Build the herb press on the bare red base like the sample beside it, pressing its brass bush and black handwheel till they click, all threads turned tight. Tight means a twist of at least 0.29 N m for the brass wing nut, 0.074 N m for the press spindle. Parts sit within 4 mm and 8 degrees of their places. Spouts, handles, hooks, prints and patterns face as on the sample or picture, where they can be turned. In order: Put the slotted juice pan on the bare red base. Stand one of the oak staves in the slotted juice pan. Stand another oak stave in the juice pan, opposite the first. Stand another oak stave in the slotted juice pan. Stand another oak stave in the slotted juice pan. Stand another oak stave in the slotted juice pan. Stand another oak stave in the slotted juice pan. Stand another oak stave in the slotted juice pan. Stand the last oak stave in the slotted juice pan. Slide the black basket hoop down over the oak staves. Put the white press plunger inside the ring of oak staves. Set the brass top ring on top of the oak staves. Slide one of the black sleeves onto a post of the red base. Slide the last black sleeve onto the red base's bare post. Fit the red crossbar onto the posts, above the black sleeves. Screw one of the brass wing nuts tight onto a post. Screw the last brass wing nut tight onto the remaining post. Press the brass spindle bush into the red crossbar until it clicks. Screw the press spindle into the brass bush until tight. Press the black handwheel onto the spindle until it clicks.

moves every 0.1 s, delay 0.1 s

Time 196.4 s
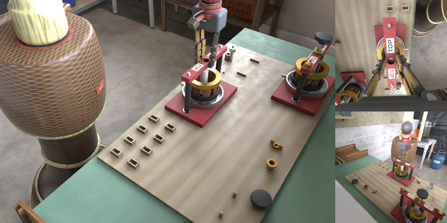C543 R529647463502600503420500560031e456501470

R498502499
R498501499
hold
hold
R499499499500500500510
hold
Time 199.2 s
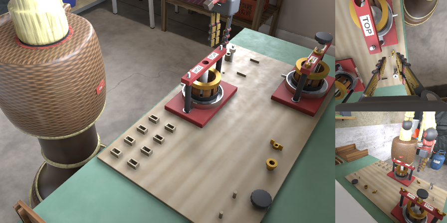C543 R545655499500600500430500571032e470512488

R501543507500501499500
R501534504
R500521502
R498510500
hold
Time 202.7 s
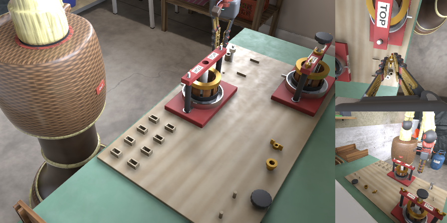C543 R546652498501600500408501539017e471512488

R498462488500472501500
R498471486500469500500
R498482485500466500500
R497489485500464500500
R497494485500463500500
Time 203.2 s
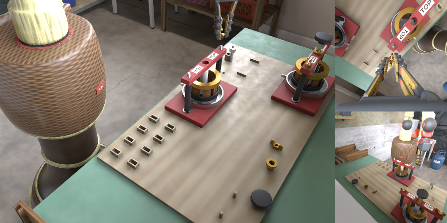C543 R545637492500600501401501484017e463503484

R497496485500463500500
R497497485499464500500
R497499485499466500500
R497501488500473500500
R498502492500481500500
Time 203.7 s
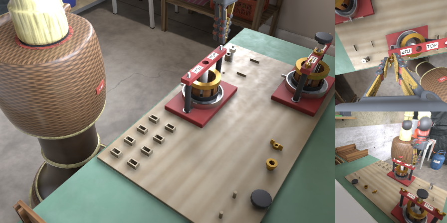C543 R544637484500600500430500428017e462502481

R499502496500490500500
R499501498500496500500
R498500499
hold
hold
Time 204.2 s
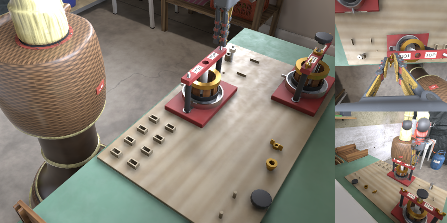C543 R544638483500600500440500420017e463503480

R499498499
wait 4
R499499499
R499501499
R500503499
R500504499
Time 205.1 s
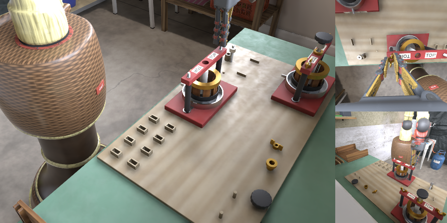C543 R544639483500600500440500420017e463503480

R499503499
R498503499
R499504500
R499505500
R499503499
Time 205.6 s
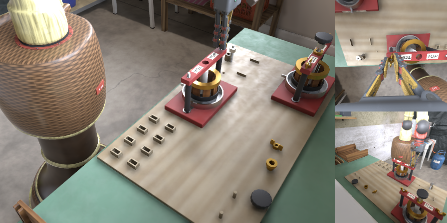C543 R544642483499600500440500420017e464505480

R499503499
R499498499
hold
hold
hold
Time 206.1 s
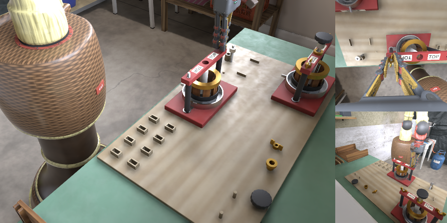C543 R544643483499600500440500420017e465505480

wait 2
R500498499500522499507
R500498499500546499500
R500498499499557499500
R500498499499558499500
R500498499499558499500
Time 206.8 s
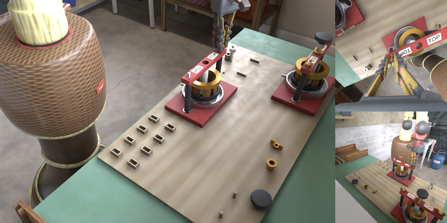C543 R544643483500600500408500460017e465505480

R500498498500558500500
R499498499500558500500
R499498499499558500500
R499498499499558500500
R499498499499557500500
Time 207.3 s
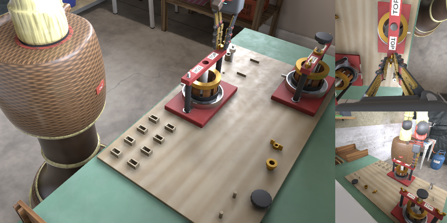C543 R545643482500600500419500559017e465505480

R499498499499557499500
R499498499499557499500
R499498499499558500500
R499498499500558500500
R499498499499557499500
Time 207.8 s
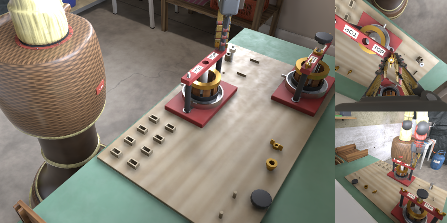C543 R544643482499600500510500599017e465505480

R499498500499557499500
R499498500499558500500
R499498500499558500500
R499498500499557500500
R500498500499557500500
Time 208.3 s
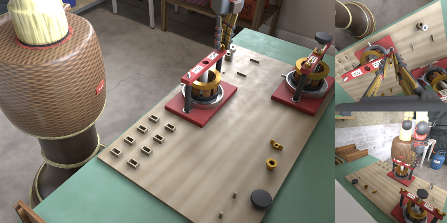C543 R544643482499600500591501541017e465505480

R500498500500557500500
R500498500500557500500
R500498500499558500500
R500498500499558500500
R500498500499557499500
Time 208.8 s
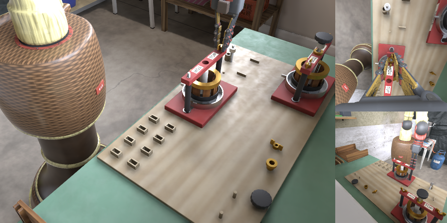C543 R544643482499600501582501442017e465505479

R500498499500553499533
R500498499500534499500
R500498499500514500500
hold
hold
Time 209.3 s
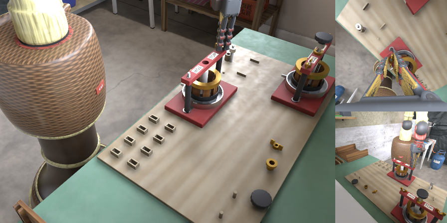C543 R544643483499600501523501403017e465505479

hold
hold
hold
hold
hold
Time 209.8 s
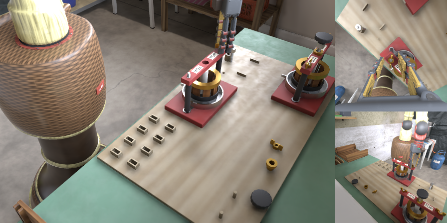C543 R545643482499600501523501403050e465505479

hold
hold
R499499500500477499500
R499498500500454499500
R498498500500444500500
R498498499500444500500
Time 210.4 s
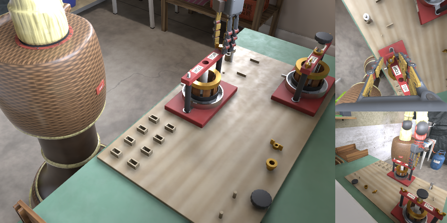C543 R545643483500600501561501421050e465505479

R498499499501443500500
R499498499501443500500
R499498499501444500500
R499498499500444500500
R498499499500443500500
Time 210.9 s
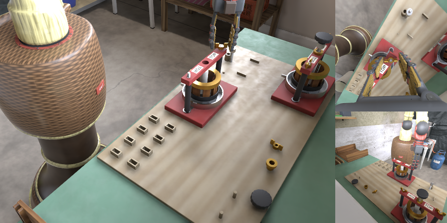C543 R545643483499600501599501511050e465505479

R499498499501443500500
R499498499501444500500
R499498499500444500500
R498499499500443500500
R499498500501443500500
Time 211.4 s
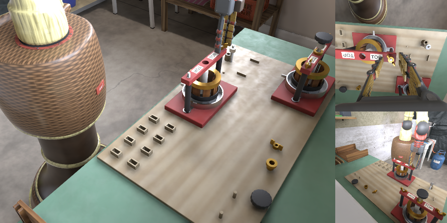C543 R545643482499600500542501591050e465505480

R499498499501444500500
R499498499500444500500
R499499499500443500500
R499498500501443500500
R499498500501444500500
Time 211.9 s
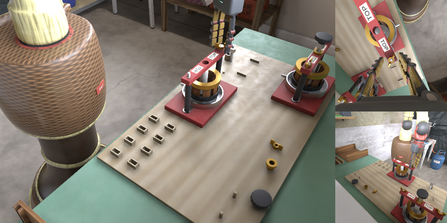C543 R545643482499600499443500582050e465505480

R499498499501444499500
R498498499501443499500
R498498499500443500500
R499498500500444500500
R499499500500444500500
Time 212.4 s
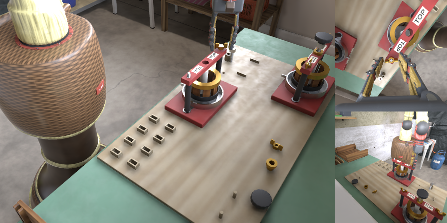C543 R545643482500600500400500494050e465505480

R499499500501443500500
R498498500501443500464
R499497499501444500500
R498498499500447500500
R499499499500461499500
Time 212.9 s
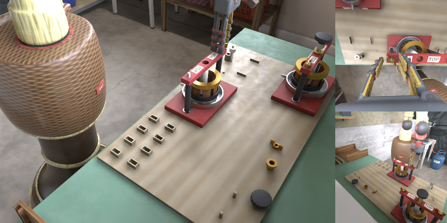C543 R545643483500600500453500412050e465505480

R499499500501477499500
R498498499501490500500
hold
R499498499
hold
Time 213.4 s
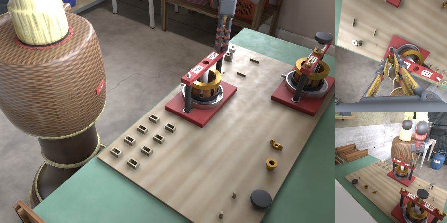C543 R544643483500600501482501402018e465505479

R499498500500504500500
R499498500499523500500
R499498500499545500500
R499498500499556500500
R499498500500558500500
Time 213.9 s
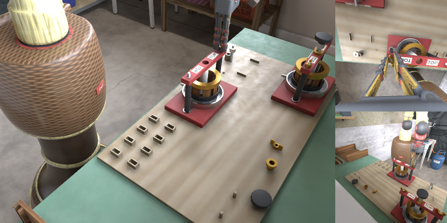C543 R544643483500600500443500418017e465505480

R499498500500558500500
R499498500499558500500
R499498500499558500500
R499498500500558500500
R499498500500559500500
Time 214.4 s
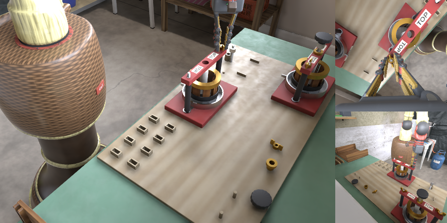C543 R544643482500600499400500507017e465505480

R499498500500559500500
R500498500500558500500
R500498500500558499500
R500498500499558499500
R500498500499558499500
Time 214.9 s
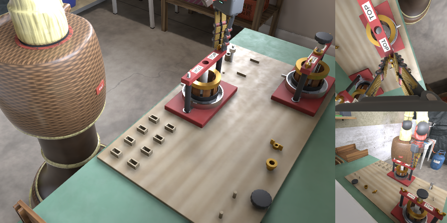C543 R544643482499600499457500590017e465505480

R500498500500558499500
R500498500500558499500
R500498500500558499500
R500498500499559499500
R500498500499559500500
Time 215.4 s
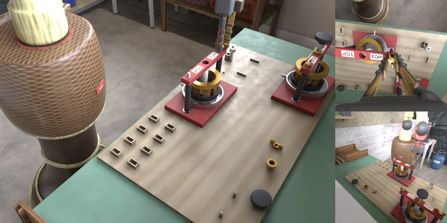C543 R544643482499600500556501583017e465506480

R500498500499558500500
R500498500500558499500
R500498500500558499500
R500498500499558499500
R500498500499558499500
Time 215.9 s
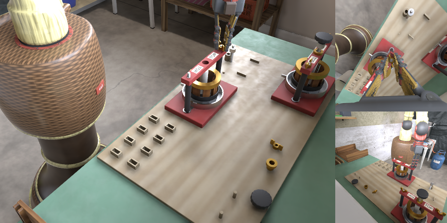C543 R544644483498600501600502493017e466506480

R500498500499559499500
R500498499500559499500
R500498499500558499500
R500498499499554499533
R499498500499535500500
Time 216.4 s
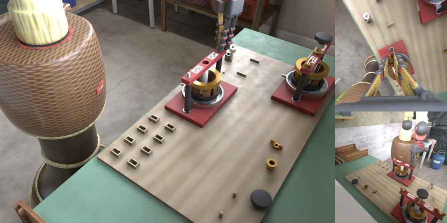C543 R544644483499600501544501410017e465506479

R499498500500514500500
hold
R499498499
hold
hold
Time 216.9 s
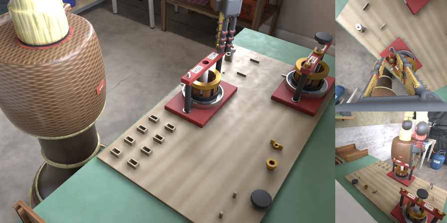C543 R545643483499600501524501403040e465505479

hold
hold
hold
R498498499500478499500
R498498499500457499500
R499498499500447500500
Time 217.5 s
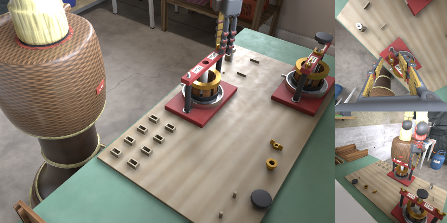C543 R545644483500600501535501406050e465505479

R499498499501446500500
R499499499501446500500
R498499499500447500500
R498498499500447500500
R499498500501446500500
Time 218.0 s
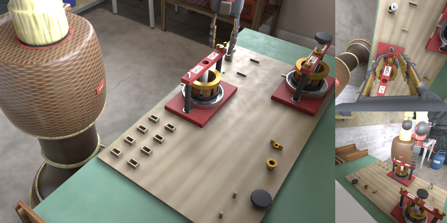C543 R545644482499600500597501476050e465505480

R499498499501446500500
R499498499500446500500
R499498499500446500500
R499498499501447500500
R498498499501447500500
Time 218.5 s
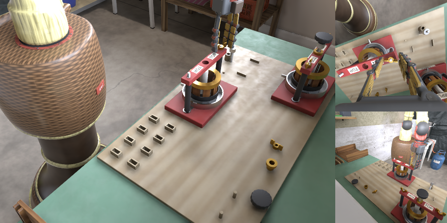C543 R545643482499600500574501567050e465506480

R499498499500446500500
R499499500500446500500
R499499500501446500464
R499498499501447500500
R499498499500449500500
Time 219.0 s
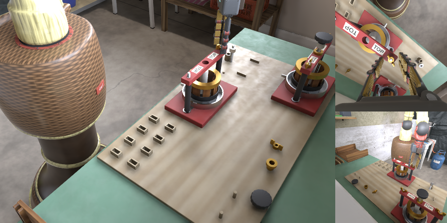C543 R545644483499600500486500599051e465506480

R499498499500462500500
R498498500500478500500
R499498499500491500500
hold
hold
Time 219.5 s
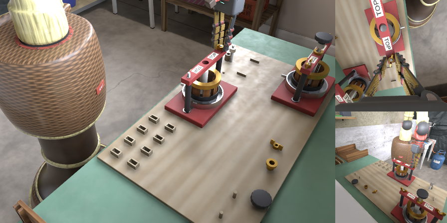C543 R545643482499600499434500575021e465505480

hold
R499498499500522499500
R499498499500545499500
R499498499500555500500
R499498499499555500500
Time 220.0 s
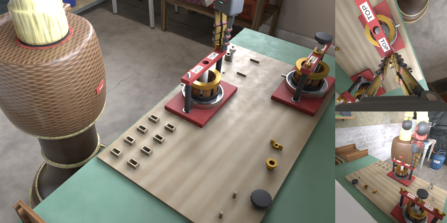C543 R545643482499600500460500592017e465506480

R499498499499555500500
R499498500499555499500
R499498500499556499500
R499498500499556500500
R499498500500555500500
